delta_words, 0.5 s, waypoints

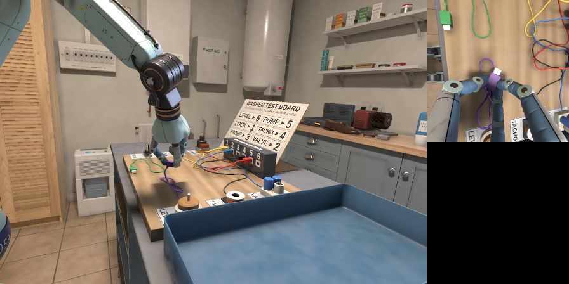R -98 197 635, 5 91 41, 99 -1 -11, 10, tips 0 -27 146, 6 3 146, -4 3 146. Base. Camera 1116, 1 21 98, 100 -5 0

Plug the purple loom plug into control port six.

R right 88 up 6 away 26 cw 28 tipright 2 open 20t500530483i466481465m533480465 B500500500
